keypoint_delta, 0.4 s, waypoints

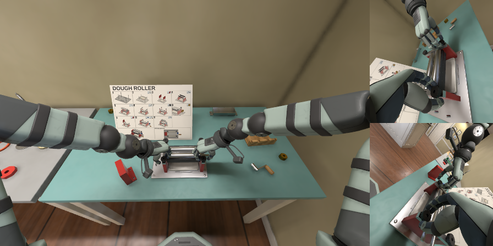R 78 503 290, 1 100 1, -100 1 9, 27, tips 13 19 104, 20 59 105, 5 59 105, -8 34 55. L -90 506 286, -1 100 0, -71 0 -70, 27, tips 13 -19 104, 20 -59 105, 5 -60 105, -8 -34 55. Base. Camera 1481, 0 71 70, 100 0 0

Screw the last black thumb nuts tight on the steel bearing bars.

R501500500485500531511499471t500500500i500500500m500500500r500500499 L500500501533500489470500508t499500500i500501500m500500500r500500500 B500500500
